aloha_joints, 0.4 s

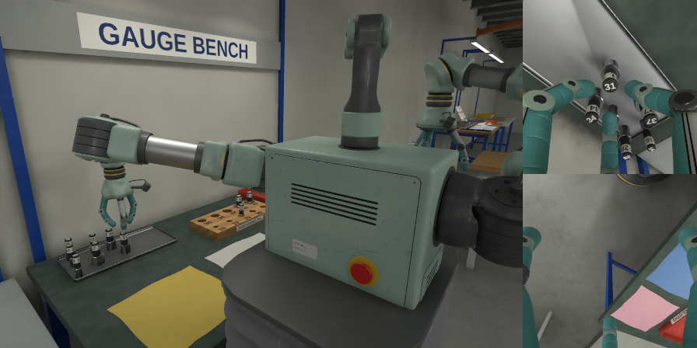R joints 116 15 -87 89 -108 124 124, 452 -21 1181, 0 0 -100, 0 100 0, 142, tips 0 -82 147, 71 41 147, -71 41 147. L joints 73 141 -96 86 131 -89 44, -87 715 969, 1 -1 -100, -26 -97 0, 36, tips 0 26 146, 23 -13 147, -22 -13 146. Torso joints 374. Base. Camera -481 -213 1372, 73 63 -26, 65 -76 0
[1.278, 2.457, -1.667, 1.506, 2.291, -1.556, 0.766, 0.26, 0.000, 0.026, 0.146, 0.023, -0.013, 0.147, -0.022, -0.013, 0.146, 2.023, 0.261, -1.511, 1.553, -1.888, 2.170, 2.160, 1.00, 0.000, -0.082, 0.147, 0.071, 0.041, 0.147, -0.071, 0.041, 0.147, 0.374, 0.000, 0.000, 0.000]

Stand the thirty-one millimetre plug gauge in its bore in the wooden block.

[1.300, 2.451, -1.697, 1.503, 2.262, -1.534, 0.760, 0.26, 0.000, 0.026, 0.146, 0.023, -0.013, 0.147, -0.023, -0.013, 0.146, 2.023, 0.261, -1.511, 1.554, -1.888, 2.170, 2.160, 1.00, 0.000, -0.082, 0.147, 0.071, 0.041, 0.147, -0.071, 0.041, 0.147, 0.374, 0.000, 0.000, 0.000]
